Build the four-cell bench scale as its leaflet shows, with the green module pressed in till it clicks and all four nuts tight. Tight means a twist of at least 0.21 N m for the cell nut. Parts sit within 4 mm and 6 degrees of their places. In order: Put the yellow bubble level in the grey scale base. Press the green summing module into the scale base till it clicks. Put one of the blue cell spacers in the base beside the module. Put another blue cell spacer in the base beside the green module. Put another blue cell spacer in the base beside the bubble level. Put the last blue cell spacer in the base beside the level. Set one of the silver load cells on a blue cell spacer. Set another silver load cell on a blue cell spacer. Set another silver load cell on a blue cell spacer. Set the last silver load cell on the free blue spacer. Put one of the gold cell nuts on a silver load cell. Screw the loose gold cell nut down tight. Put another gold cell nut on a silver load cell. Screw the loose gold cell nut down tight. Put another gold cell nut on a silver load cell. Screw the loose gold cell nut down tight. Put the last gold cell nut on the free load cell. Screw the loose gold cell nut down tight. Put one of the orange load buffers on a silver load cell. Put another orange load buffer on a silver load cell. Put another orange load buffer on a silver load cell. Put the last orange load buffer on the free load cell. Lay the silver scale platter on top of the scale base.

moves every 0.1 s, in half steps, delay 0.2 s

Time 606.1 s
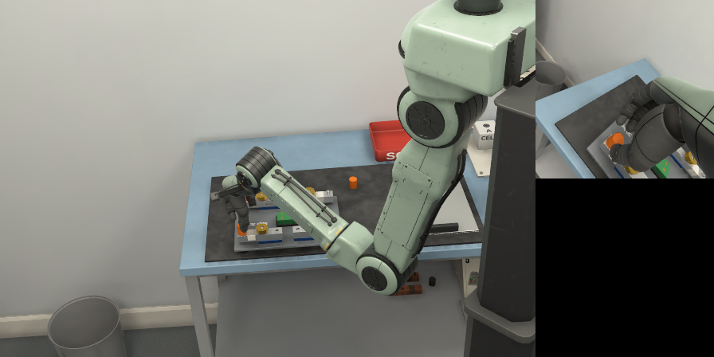C535 R459776607499600501465498594031t519531649i531581650m508581650r487549580e538752532

R540494579498494499500
R546498589498494499500
R549500592500494500500
R547500591
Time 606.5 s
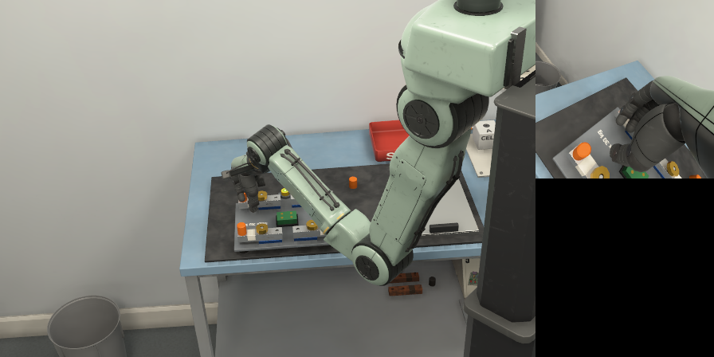C535 R466772620500600501462499593031t519531649i531581650m508581650r487549580e537751538

R547498591502496501500
R547500591500494500500
R547500591500494500500
R546502589503494499500
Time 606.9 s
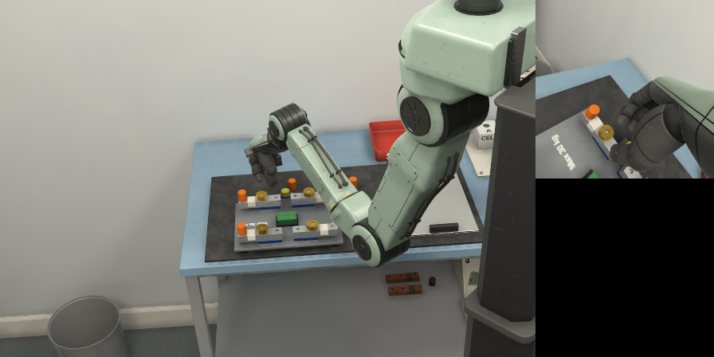C535 R476771640500600500459500591031t519531649i531581650m508581650r487549580e537748549

R540512579503496499500
R533524565502498501500
R523540544502498501500
R513554524
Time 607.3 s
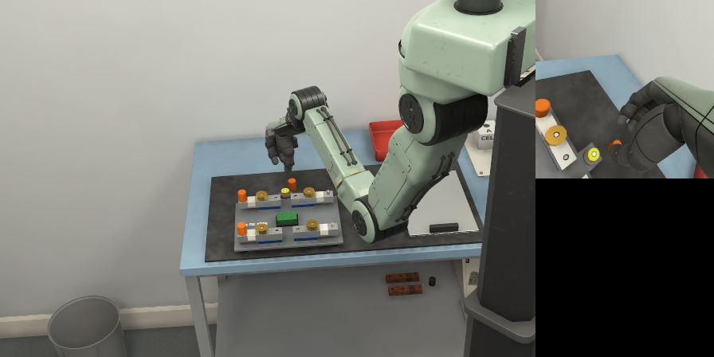C535 R487773659500600500455501589031t519531649i531581650m508581650r487549580e538743561

R503546508
R500530500
R499514497
R499506497
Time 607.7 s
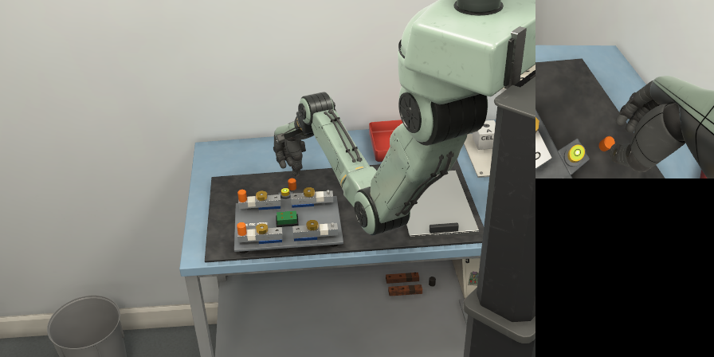C535 R490782666500600500454500589031t519531649i531581650m508581650r487549580e540742564

hold
hold
R498508499
R499518497498500499500
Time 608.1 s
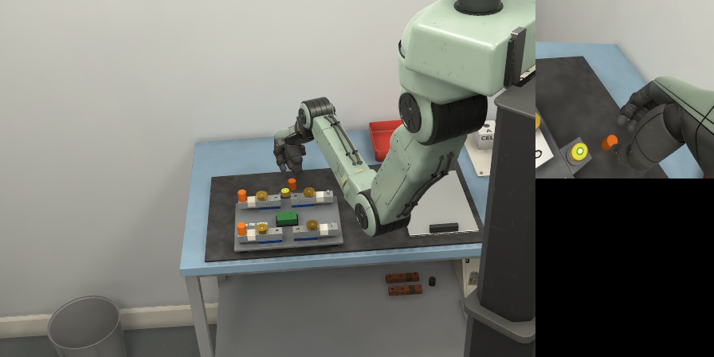C535 R490784666500600500454500589031t519531649i531581650m508581650r487549580e540742563

R499530497
R498538499
R500534500
R500522500
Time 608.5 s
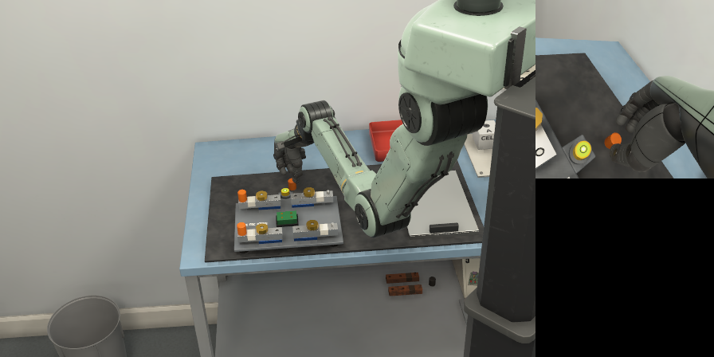C535 R490788666500600499454501589031t519531649i531581650m508581650r487549580e540742563

R501510498
hold
hold
hold
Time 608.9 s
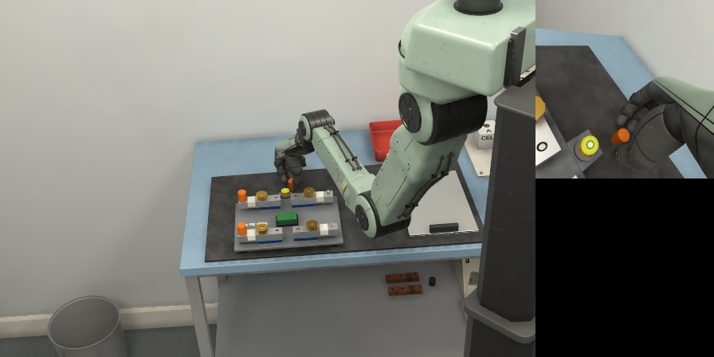C535 R490793666500600499454501589031t519531649i531581650m508581650r487549580e540743562

Rt500501500i500497500m500498500
Rt500504500i500494500m500495500
Rt500504500i500494500m500495500
Rt500504500i500494500m500495500
Rt500504500i500494500m500495500
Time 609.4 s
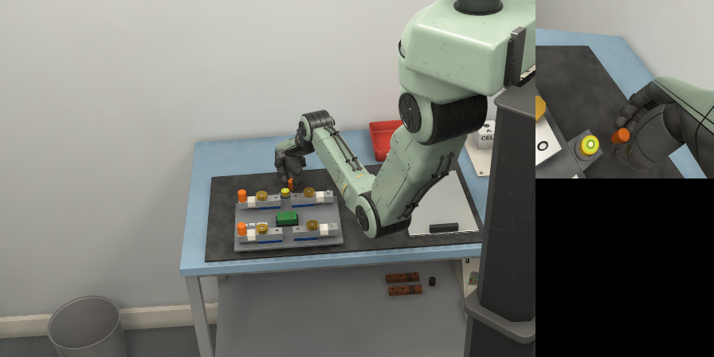C535 R490793666500600499454501589025t520534649i531577650m508578650r487549580e540743562

Ri500494500m500495500
Rt500504500i500493499m500495499
Rt500501500i500498499m500499499
Rt501509497i499496498m500496498r500500499
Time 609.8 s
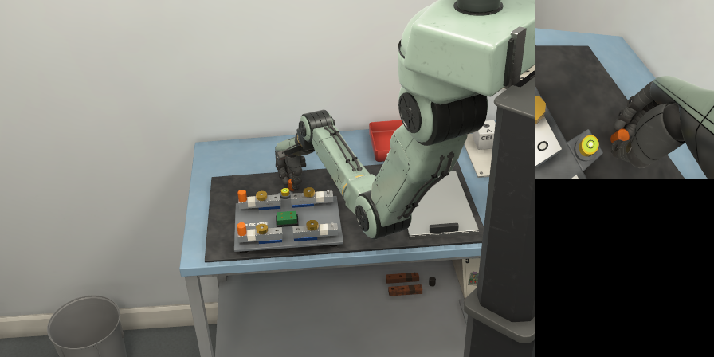C535 R490793666500600499454501589015t520537649i531570651m508573650r487549580e540743562

Rt502518494i498493497m500493497r500500496
Rt502520494i498491497m500491497
Ri498490496m499491496r500500496
Ri498490497r500500497
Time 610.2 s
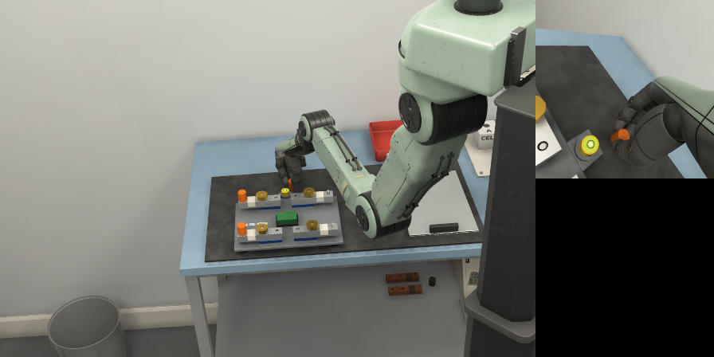C535 R490793666500600499454501589012t520539648i531569650m508572650r487549577e540743562

Rr500500497
Rm500491496r500501497
hold
Rr500501497
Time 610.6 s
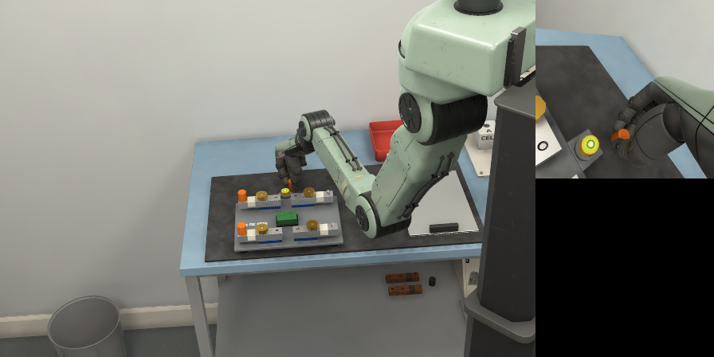C535 R490793666500600499454501589011t520540648i531569650m507572650r487549573e540743562

R505490494500502500500
R514478485500506500500t501517494r500501497
R529460472500514500500
R542444458500520500500
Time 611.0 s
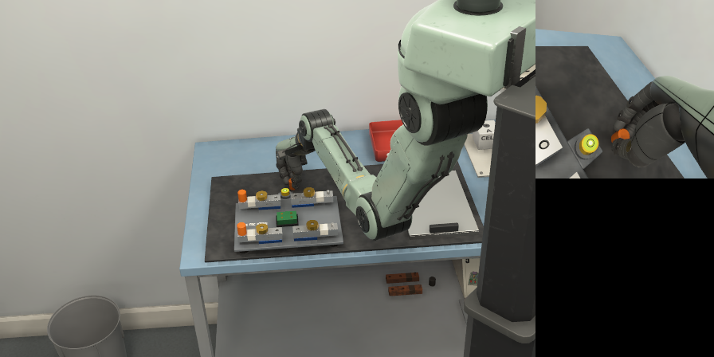C535 R491792665500600500455500589011t520539648i531569650m508572650r487550570e540743561

R553436443500524500500t501520493i497489496m500489495r500501499
R561438436498530499500
R563454437498530499500
R559474442498528499500i498489496
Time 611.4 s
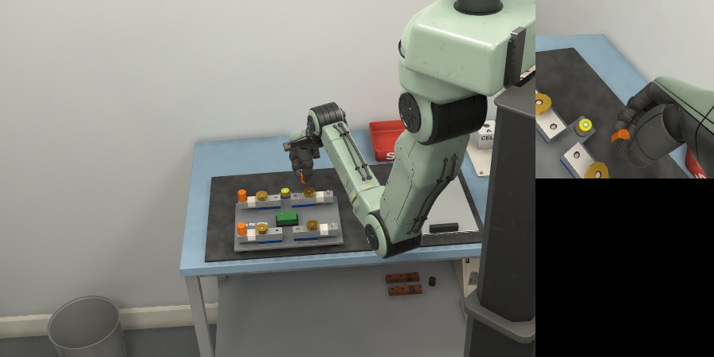C535 R501780654499600501470499595011t520540648i531569650m508571650r487551568e544748552

R547492453497522496500
R531504468497514496500
R517514484498508499500
R507518494498504499500
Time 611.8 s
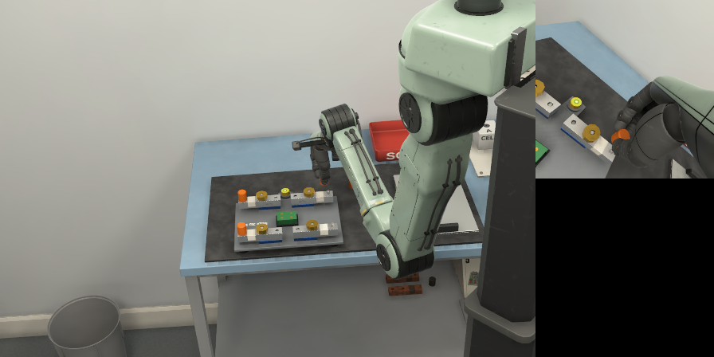C535 R512774643499600501488499599011t520540648i531569650m508572650r487552568e549752541

R503512499
hold
hold
hold
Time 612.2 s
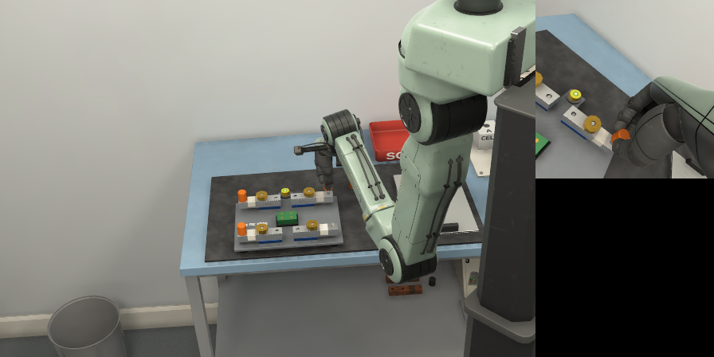C535 R513777641500600500491500600011t520540648i531569650m508572650r487552568e550753538

R498502499498500499500
R498506499
R501512498498500499500
R501516498
R500514500
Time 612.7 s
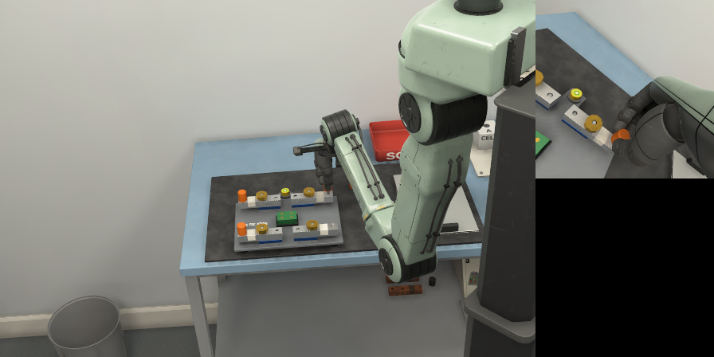C535 R513778641500600499491501600011t520540648i531569650m508572650r487552568e550752538

R500512500
R500508500
hold
hold
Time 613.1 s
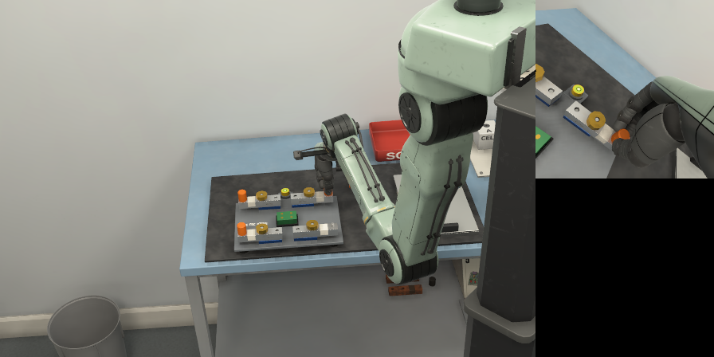C535 R513781641501600498491502600011t520540648i531568650m508572650r487552568e550753537

Rt501515495i498492497m499492497
Rt500505499i499497499m500497499
Rt500499500i500501500m500501500
hold
Ri500501500m500501500
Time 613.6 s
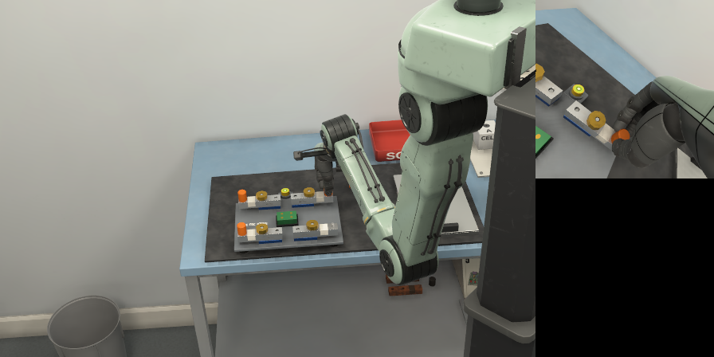C535 R513781641500600498491502600013t520538648i531569650m508572650r487552568e550753537

Rt500500499i500501500m500501500
Rt500498500i500503500m500503500
Rt500493500i500509500m500507500r500499503
Rt500492501i499512500m500508500r500497507
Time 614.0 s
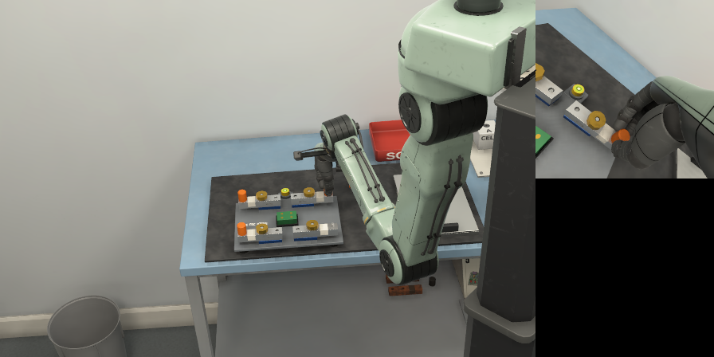C535 R513781641500600498491502600016t519537648i531571650m508574650r487552568e550753537

Rt500495501i499508500m500505500r500497508
Rt500499500r500499507
Rt500501500r500500505
Ri500499500
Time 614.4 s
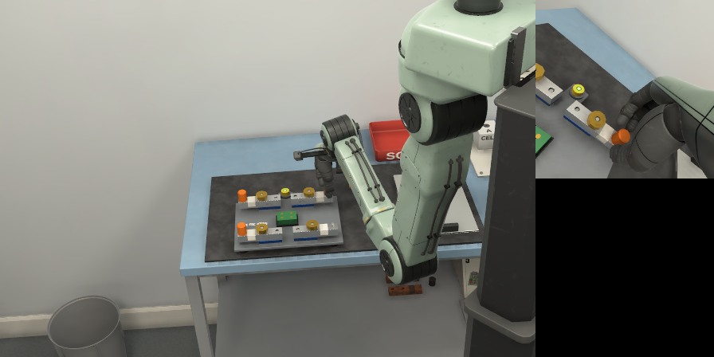C535 R513781641501600498491502600033t519530649i530582650m508582650r487548575e550753537

Rr500500502
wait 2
R500498500
R500490500
R500478500
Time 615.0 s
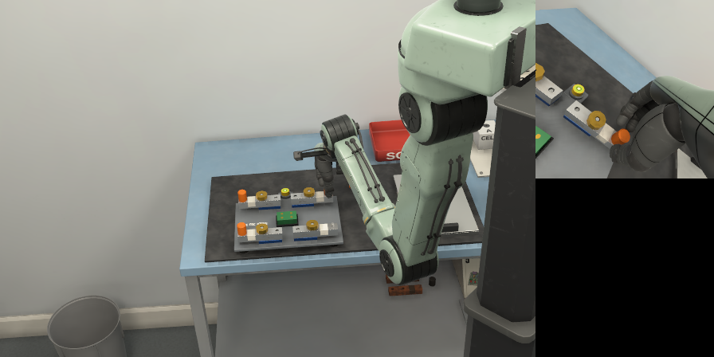C535 R513781641501600498491502600031t519531649i530581650m508582650r487549579e550753537

R506464507500504500500
R512454517500512500500
R525460532500522500500
R537474548500532500500
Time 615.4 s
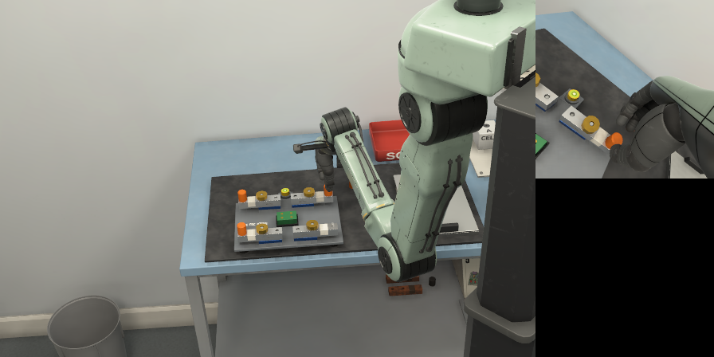C535 R514775642500600498494502600031t519531649i530581650m508582650r487549579e550752539

R550488563500540500500
R553500570503544499500
R548518563503542499500
R539534549503534499500
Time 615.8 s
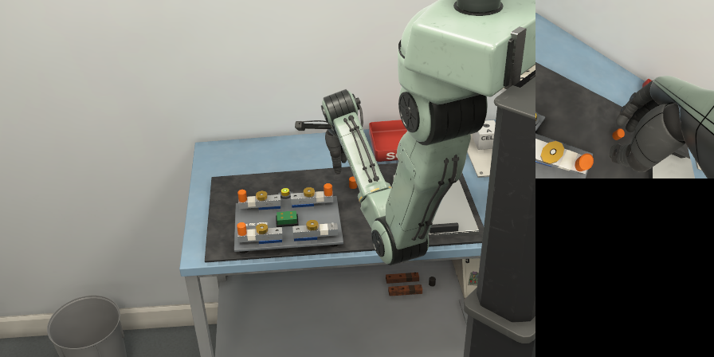C535 R523771654499600499520502598031t519531649i530581650m508582650r487549579e547749548

R525548532501522498500
R514556518501512498500
R506548505
R500530500
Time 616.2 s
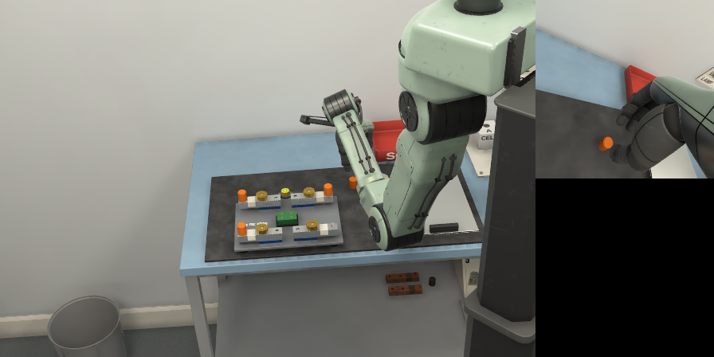C535 R531779663500600499541501591031t519531649i530581650m508582650r487549579e546747556

R498514499
hold
hold
hold
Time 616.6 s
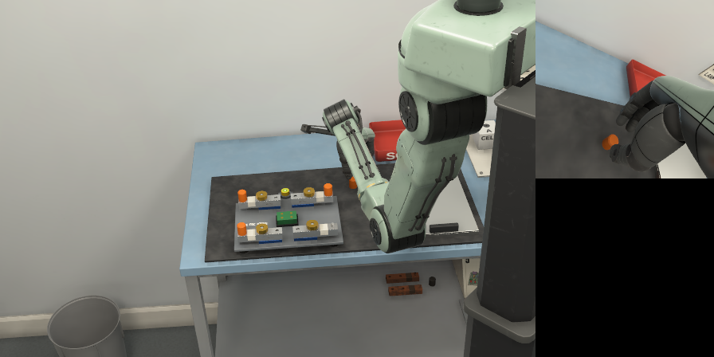C535 R531785664500600499542501591031t519531649i530581650m508582650r487549579e547747555

R499508497
R499516497502502501500
R500528500
R500538500
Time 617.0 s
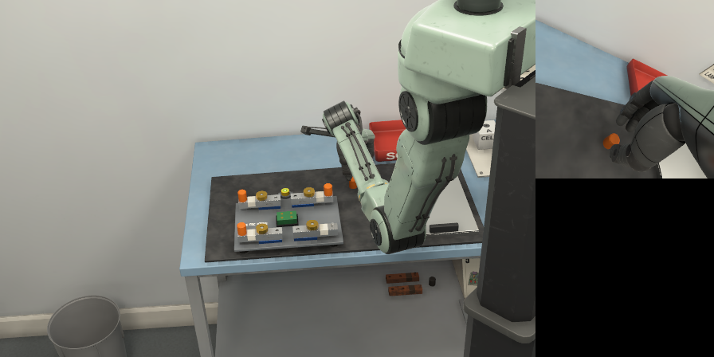C535 R531786663500600500542500591031t519531649i530581650m508582650r487549579e547747554

R500534500
R500520500
R501510498
hold
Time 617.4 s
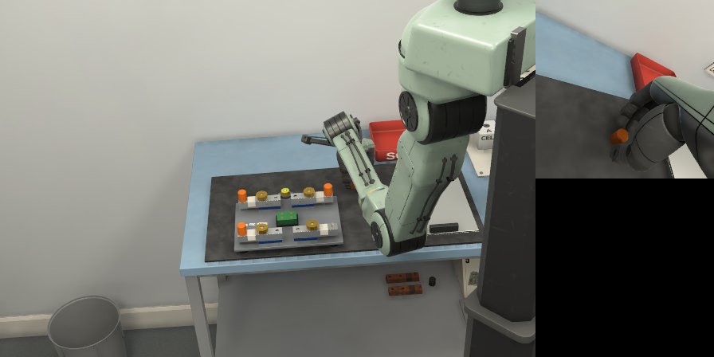C535 R531793664500600500542500591031t519531649i530581650m508582650r487549579e547748553

hold
hold
Rt500502500i500498500m500498500
Rt500505500i500494500m500495500
Rm500495500
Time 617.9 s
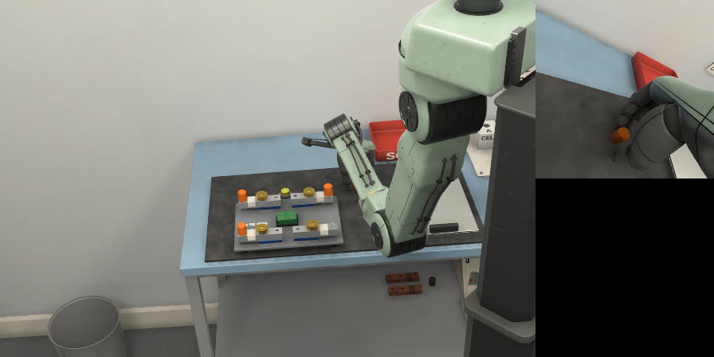C535 R531794663500600500542500591031t519531649i530581650m508582650r487549579e547748552

Rt500505500i500494500m500495500
Rt500504500i500494500m500495500
Rt500504500i500494500m500495500
Rt500504500i500494500m500495500
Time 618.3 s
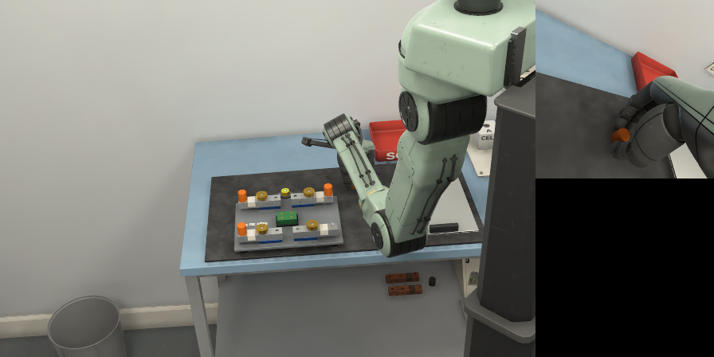C535 R531793663500600500542500591019t520536649i530574650m508575650r487549579e547748552

Rt500504499i500497499m500498499
R500500500t501512496i499494497m500495497r500500498
Rt502521493i498491496m499491495r500500496
Rt502523492i498489496m499490495
